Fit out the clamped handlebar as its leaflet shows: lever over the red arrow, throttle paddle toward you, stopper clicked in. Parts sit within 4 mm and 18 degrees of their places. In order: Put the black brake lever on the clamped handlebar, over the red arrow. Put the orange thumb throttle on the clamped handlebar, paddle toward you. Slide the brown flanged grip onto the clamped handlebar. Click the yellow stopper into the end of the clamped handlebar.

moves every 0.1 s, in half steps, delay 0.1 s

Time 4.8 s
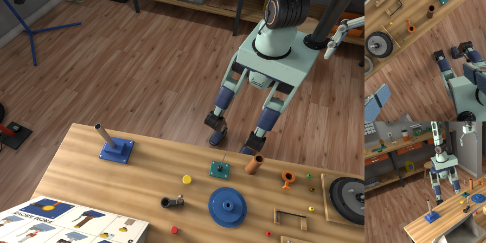C559 R598595335499600499418500557138e582520421

hold
B501498500
B504493500
B509486500
B513479500
B516473500
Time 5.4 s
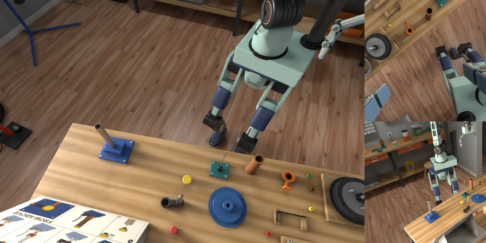C559 R593595335499600499418500557138e578520421

B518470500
B520467500
B520467500
B519468500
B518471500
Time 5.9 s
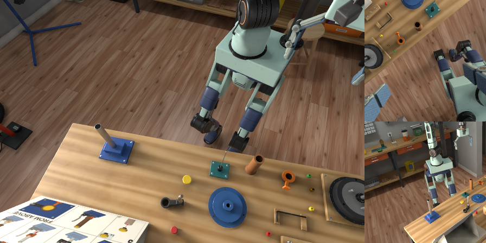C559 R573595336499600499418500557138e559520423

B516475499
B512480499
B508486500
B504494500
hold
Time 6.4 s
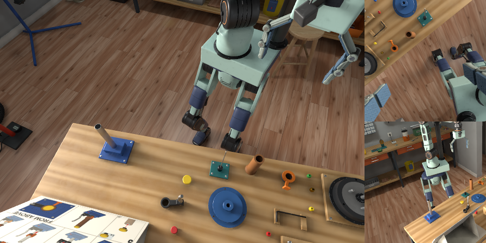C559 R559594337500600499418500557138e544520424

hold
hold
hold
hold
R485512488500488500495
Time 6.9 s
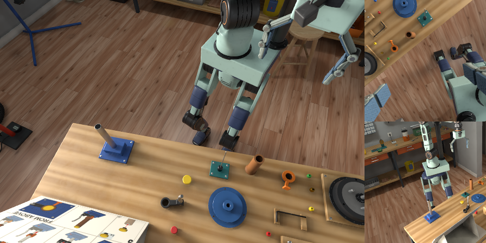C559 R560595337499600499418500557138e544520423

R469526475500474500486
R453540462500460500500
R443548454500450500482
R436554449498444499500
R435556446498442499486
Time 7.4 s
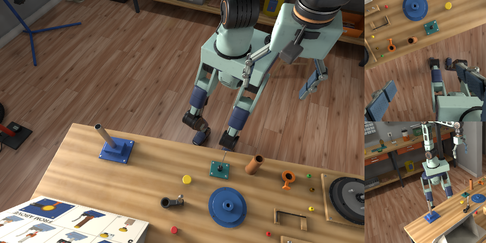C559 R549604328500600500404500526114e544520416

R433556446498442499500
R433554446497444501486
R433556446497442501500
R433556446497442501486
R434556444497444501500
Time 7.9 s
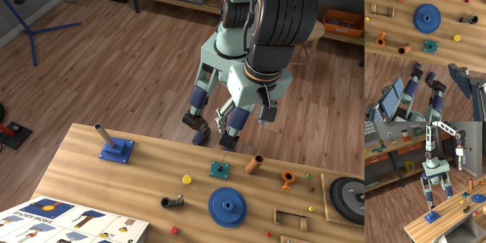C559 R530620313501600500404501471093e543522398

R433556446497442501487
R433556446497442501500
R433554446497442501487
R433554446497442501500
R436556445497442501486
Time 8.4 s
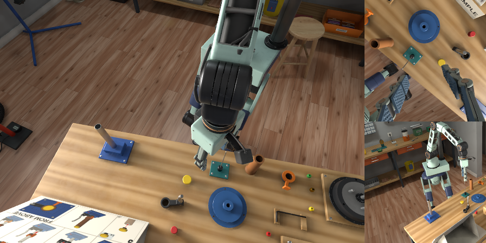C559 R512635299501600501434501425066e535530377

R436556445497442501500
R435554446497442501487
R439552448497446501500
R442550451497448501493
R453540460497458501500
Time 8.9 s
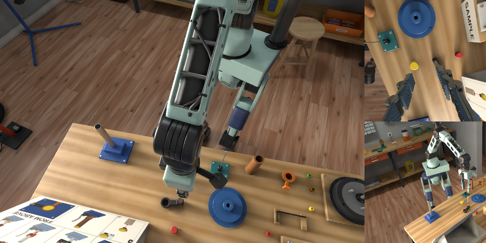C559 R494650284500600501482501402046e522544361

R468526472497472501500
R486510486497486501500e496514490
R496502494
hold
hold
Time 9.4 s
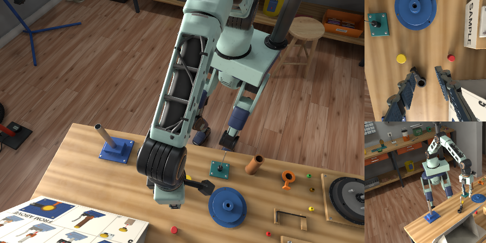C559 R488655279500600500500500400044e517552355

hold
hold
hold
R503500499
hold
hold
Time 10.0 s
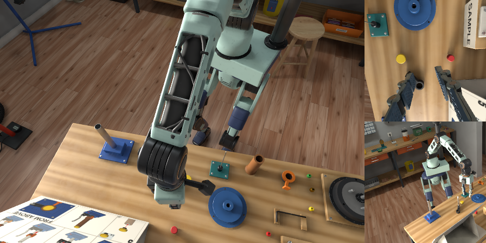C559 R488655279500600500500500400044e517552355

hold
R494484510500492500500
R487472523500482500500
R476476540500470500500
R466488553500460500500
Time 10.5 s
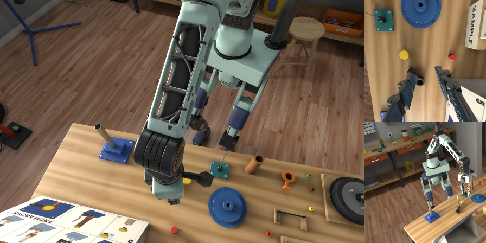C559 R486651282500600500509500400044e517550357

R462500558500456500500
R465508557501458498500
R476520540501470498500
R487526523500482500500
R494518509
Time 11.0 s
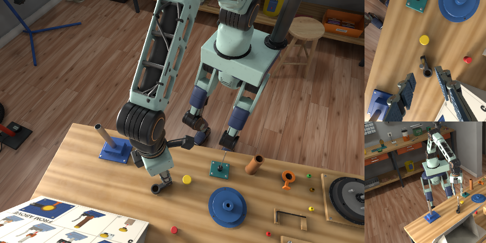C559 R478654296500600500543500410044e511544367

hold
hold
hold
R499520502
R497544503
R497568503
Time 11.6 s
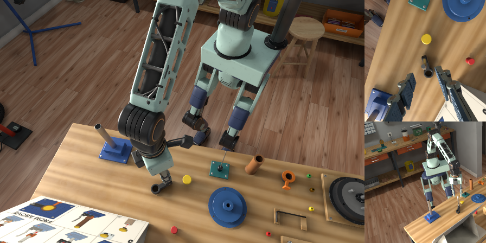C559 R477657296500600500544500410044e510545366

R499580502
R500586500
R500586500e489538468
R502576501
R503562499
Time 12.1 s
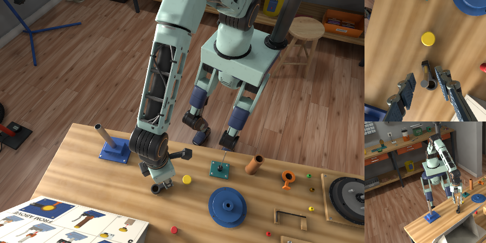C559 R477678297500600500544500410044e505554359

R500546500
R500534500500500500460
R500518500500500500460
R500506500499500502460
R500498500499500502469
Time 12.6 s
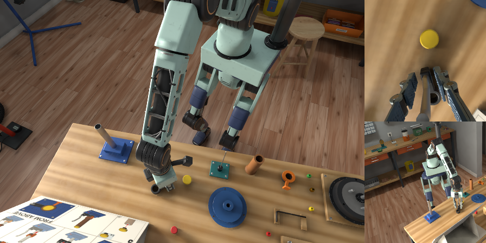C559 R477690297500600501544500410031e503561355

hold
hold
R499496502
R500480500
R500460500
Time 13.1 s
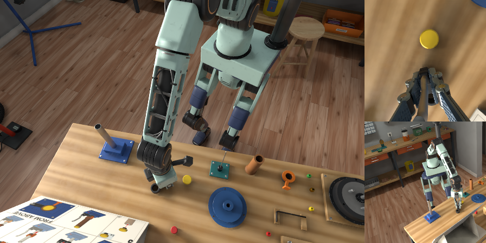C559 R477690297499600500544500410017e504560355

R500434500500502500500
R497418501501506498500
R490408503501518498500
R483412504500530500500
R480422507500538500500
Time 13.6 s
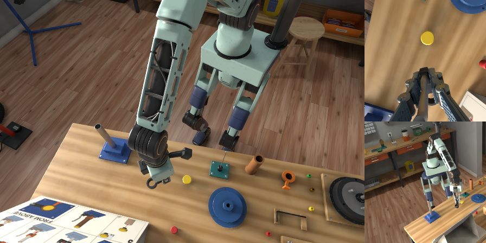C559 R476672297500600500538500408017e507551362

R479438509501542498500
R483458506501534498500
R488476504502524501500e513494501
R492490503502514501500
R500498500500504500500
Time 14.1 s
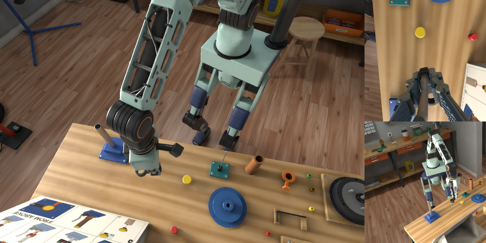C559 R471657299500600500507500400017e510545366

hold
R500500500
R498498499500502500500
R490492503500516500500
R482488508500534500500
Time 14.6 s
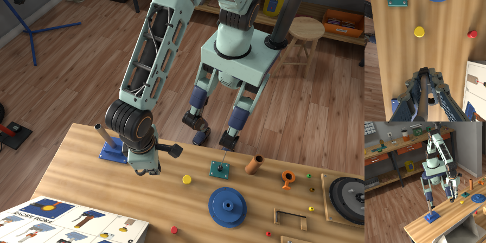C559 R471656299500600500504500400017e510545366

R474480511500552500500
R467474513502566501500
R464472514502572501500
R464472514500574500500
R464472516500574500500
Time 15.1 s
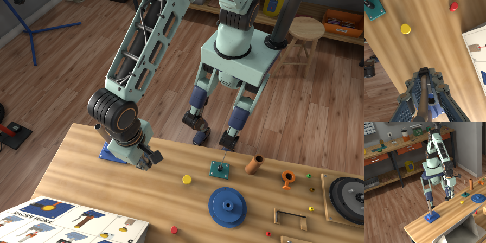C559 R464651302500600500454500411017e511544366

R464472516502574501500
R464474514502574501500
R462476515500574500500
R461476517500574500500e501504492
R461478517500574500500
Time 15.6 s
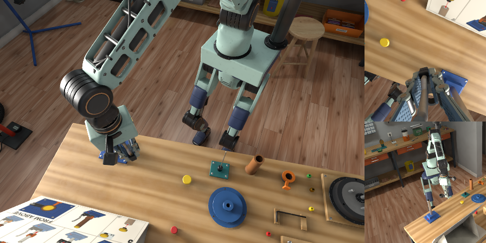C559 R454643307500600500407500463017e511544366

R460480514502574501500
R459482516502572501500
R458484518500574500500
R456484519500574500500
R454486518500574500500
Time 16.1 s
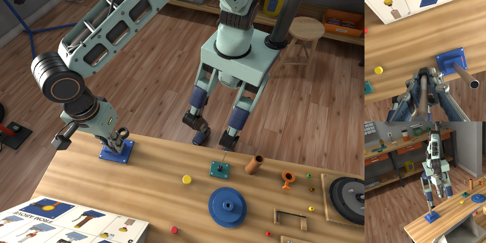C559 R443638311500600500405500532017e509547364

R454490518500574500500
R456492519502574501500
R453492520502574501500
R451494519499574502500
R451496519499574502500
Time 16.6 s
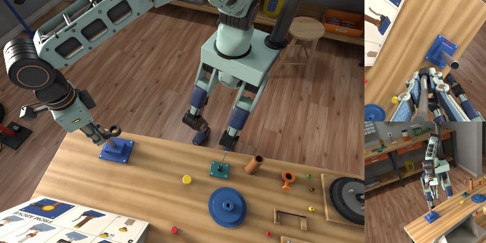C559 R430635317500600501450500587017e504552362

R453498520500572500500
R453500520500568500500e471532493
R464502516500554500500
R475502509500538500500
R487500506499520502500
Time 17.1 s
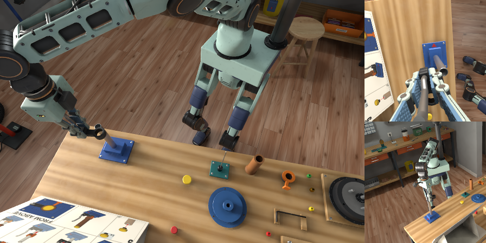C559 R418635322500600500511500599017e496559361

hold
R500498500
hold
R499500504
R491502522
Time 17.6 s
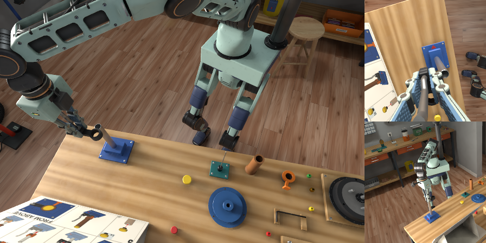C559 R416635323499600500520500598017e496560361

R483504543
R479514554
R481524548501500498500
R490524526
R497520507
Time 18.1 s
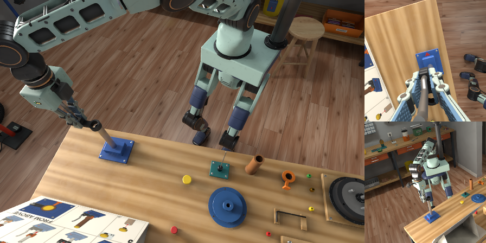C559 R412638333500600500520500598017e494558364

R500518500
R500522500
R500540500
R500556500
R500568500
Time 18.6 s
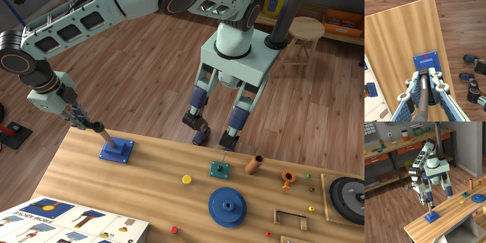C559 R412645334500600500520500598017e493560363

R500574500
R500576500
R500574500e494530483
R500574500
R500570500
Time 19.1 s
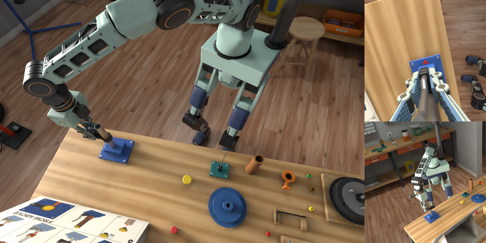C559 R411665334501600500520500598017e490567360

R501558503
R500540500
R500526500
R500516500
hold
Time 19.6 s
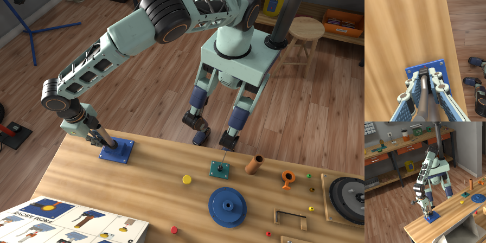C559 R411680334500600500520500598017e488574358

hold
R500502500
hold
R500502500500500500514
R500502500500500500512
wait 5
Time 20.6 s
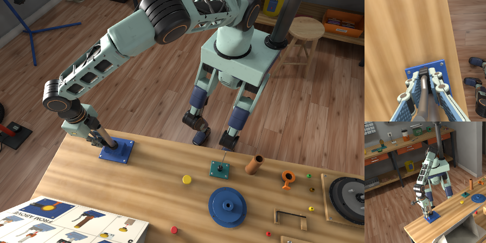C559 R412680334500600500520500598018e488574358

R500500500
hold
hold
R500474500
R500446500
R500420500
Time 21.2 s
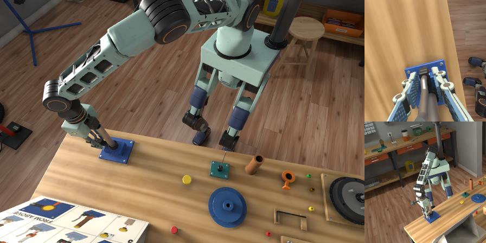C559 R411679334500600500520500598029e488573358

R498404499
R499392497
R503394499
R510392497500498500500
R523400496500492500503e530460510
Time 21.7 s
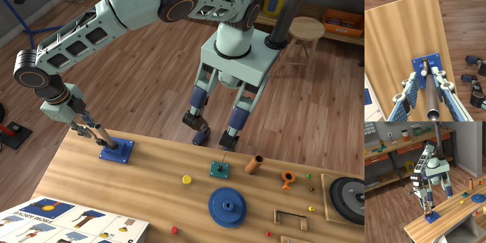C559 R412652334500600500520500598029e492562362

R556428490500482500500
R586462483503472499503
R605486479503466499500
R607500480501466498500
R606504482501466498500
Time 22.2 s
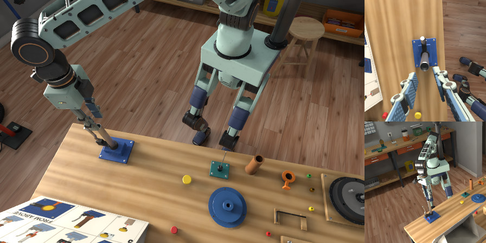C559 R429636330499600500500500600034e508547365

R606504482501464498504
R609504479501464498500
R607504480502466501500
R609504481502466501503
R609504481501466498505
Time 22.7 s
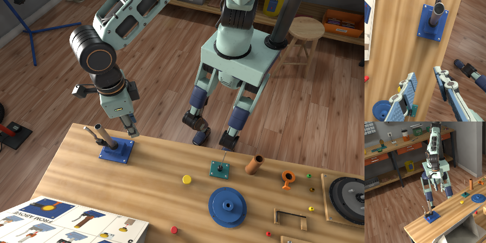C559 R459637325499600500467500595038e526535372

R606504482501466498500
R607506480501464498500
R607504480501464498500e537486521
R607504480501466498505e536488518
R607504480501466498500
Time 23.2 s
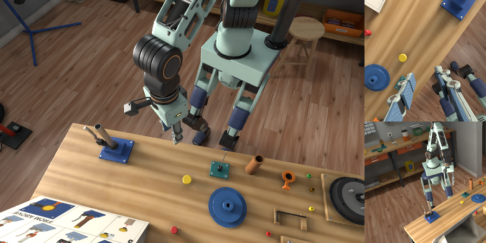C559 R488639319499600500438500578043e537528381

R606504482501466498500
R606504482501466498500
R607504480501466498504
R609506481501466498500
R607506480500466500500
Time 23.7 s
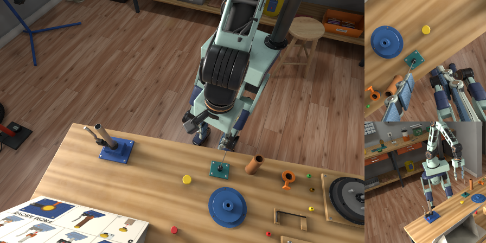C559 R518640314500600500416500554053e545526385

R605504479498464499500
R607504480499464497505
R606504482501466498500
R604506481501466498500
R607508480501466498500
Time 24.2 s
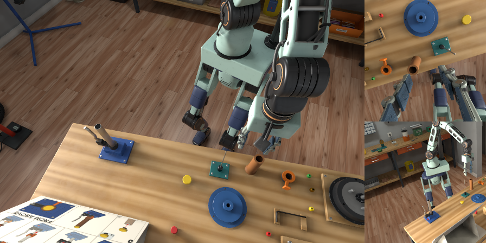C559 R548641308499600500403499523057e552527384

R604512481500466500504e537516478
R602526480498466499500e541520473
R595542482499468497500
R579564484499474497500
R560582489499480497500
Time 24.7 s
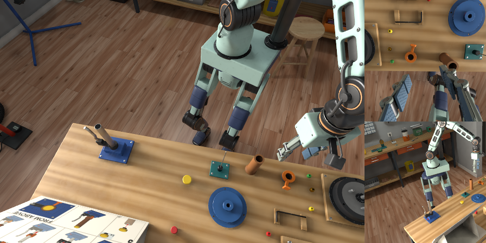C559 R576647302499600500400499490061e561532376

R539592494498488499500
R521594495498494499504
R509578499
R500554500
R497526501500500500497
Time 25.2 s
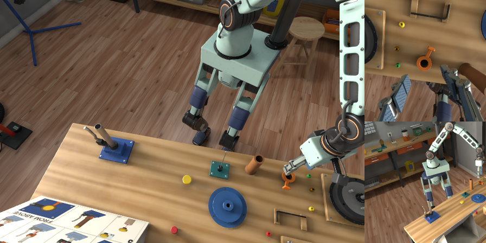C559 R587671300499600500402500479065e569543364

R498508499
hold
hold
hold
hold
R503522497
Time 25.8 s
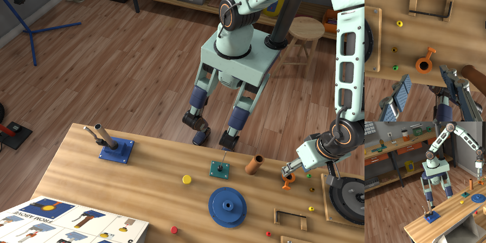C559 R586674300500600500402500479062e569544362

R507544494500498500500
R504556495
R501556498
R500548500
R500536500
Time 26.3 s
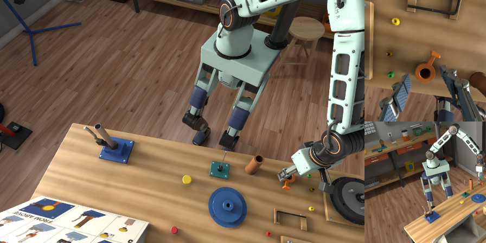C559 R587687299499600501402500478062e571551356

R500518500
hold
hold
R500500500498500499470
hold
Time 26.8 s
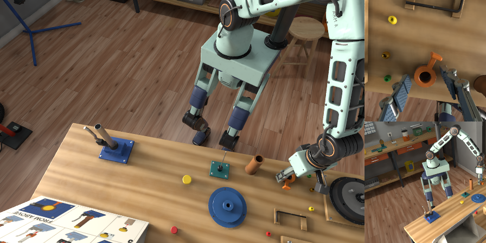C559 R587690299500600500402500478062e572553354

hold
hold
hold
hold
R500496500
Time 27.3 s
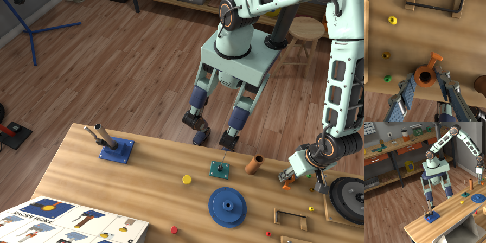C559 R587690299500600499402500478041e572553354

R500476500
R500452500
R500424500
R500404500e489454545
R497398501e488456547
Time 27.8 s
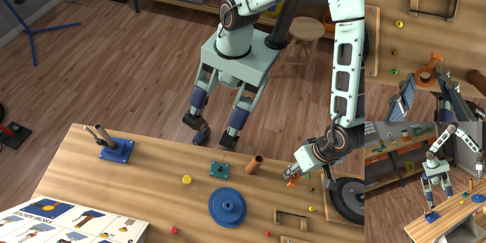C559 R587677299500600499402500478041e570547359

R497404501502502501500e486460542
R493424502502504501500e486470531
R489448500502506501500e489480523
R491476501
R498494499500502500500
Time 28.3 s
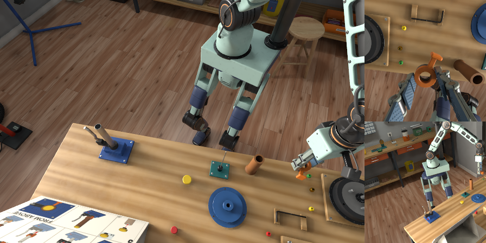C559 R585656300500600500402500482041e566537370

R500500500
hold
hold
hold
R497476501500502500500
R488450502500506500500
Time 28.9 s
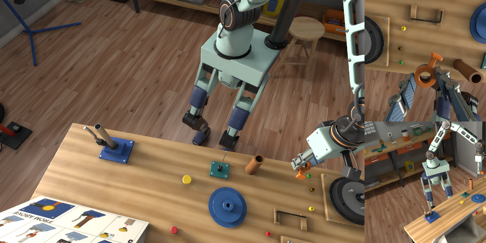C559 R585656300500600500402500482041e566537370

R465436508500520500500
R438436514503534499500
R419448520503544499500
R408466522500550500500
R403482522499552502500
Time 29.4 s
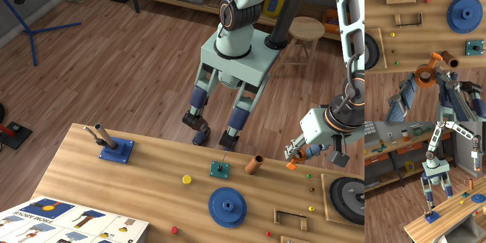C559 R573641303500600500400500506041e559530380

R401488523501552503500
R401492523502552501500
R402494524502554501500
R403494522502554501500
R403494522501552503500
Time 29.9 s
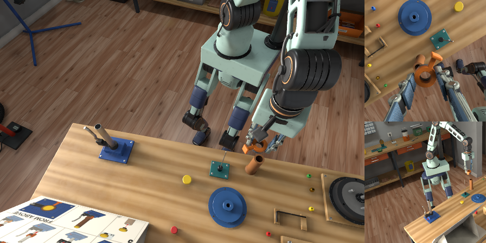C559 R546638310501600500416501554041e551526387

R402494524501552503500
R402494524499554502500
R401494523500554500500
R401496523500552500500e490502494
R403496522502552501500
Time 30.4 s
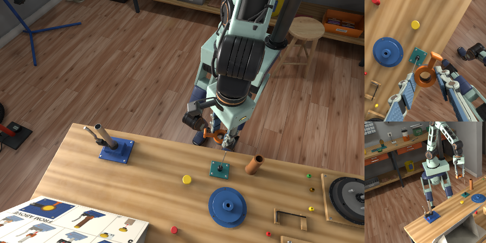C559 R518636316500600500453500588041e546525389

R405494523501552503500
R401494523501554503500
R401494523499552502500
R401494521499552502500
R401494523499554502500
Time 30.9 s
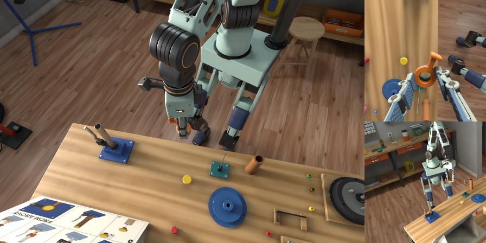C559 R491634323500600500502500600041e541527384

R401496523500554500500
R401496523500552500500
R398496524501552503500
R395498525501552503500
R393500525499552502500
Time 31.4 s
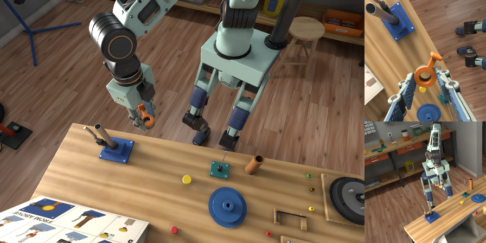C559 R464633330501600500551500586041e532532375

R396500523499548502500
R398500524499546502500
R405502523499542502500e442544468
R424504519499534502500
R448502512499522502500
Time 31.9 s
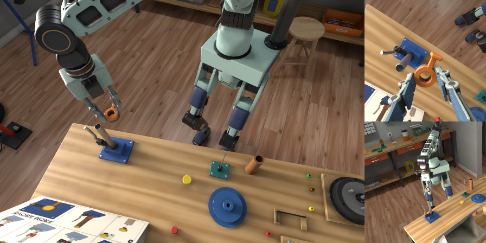C559 R436633337501600500584499554041e516543365

R474500507499510502500
R493500502
hold
hold
R487504480
